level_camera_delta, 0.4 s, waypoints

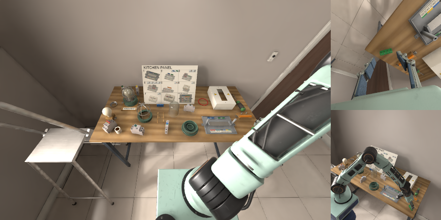R 616 594 358, 18 95 27, -84 0 54, 75. Base. Head 0 50. Camera 685, 0 77 64, 100 0 0

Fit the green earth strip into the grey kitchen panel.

R502509500502500499500 B500500500
